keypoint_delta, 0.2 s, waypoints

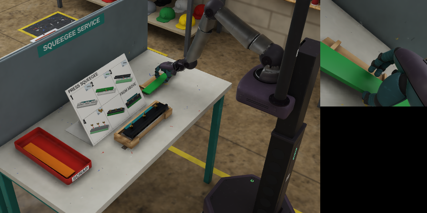R 45 1375 2006, -24 96 17, -79 -29 54, 38, tips 15 20 124, 24 73 126, 6 73 125, -10 41 66, -21 39 59. Base. Camera 1418, 2 62 79, 100 -3 0

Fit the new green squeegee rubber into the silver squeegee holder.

R538517471422471551459458526t501513498i499490499m500492499r500500498l500500499 B500500500
